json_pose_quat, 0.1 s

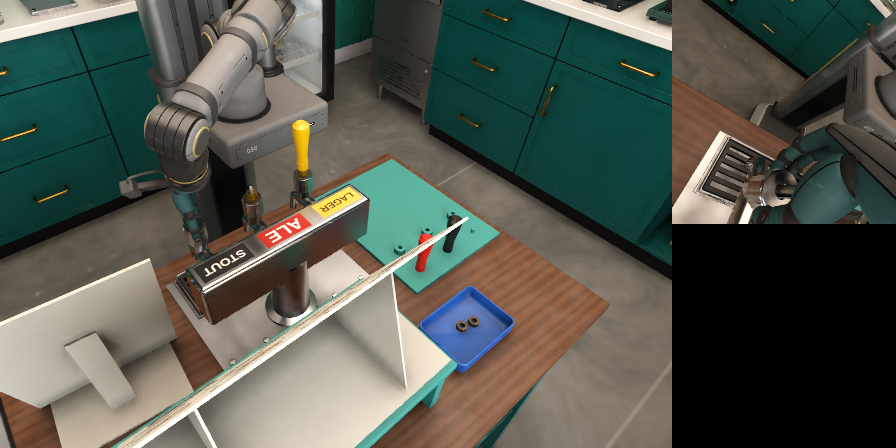R 415 -293 203, 29 -10 -95, -90 30 -30, 31, tips 13 16 104, 21 59 106, 5 60 105. Base. Camera 968 -458 747, -54 46 -71, 63 77 2
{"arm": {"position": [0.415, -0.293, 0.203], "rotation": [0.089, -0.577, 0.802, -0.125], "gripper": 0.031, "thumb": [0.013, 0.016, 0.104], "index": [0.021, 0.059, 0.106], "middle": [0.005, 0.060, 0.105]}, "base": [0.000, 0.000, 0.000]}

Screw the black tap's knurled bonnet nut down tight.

{"arm": {"position": [0.415, -0.293, 0.204], "rotation": [0.091, -0.587, 0.795, -0.124], "gripper": 0.017, "thumb": [0.013, 0.020, 0.104], "index": [0.020, 0.057, 0.106], "middle": [0.005, 0.058, 0.105]}}
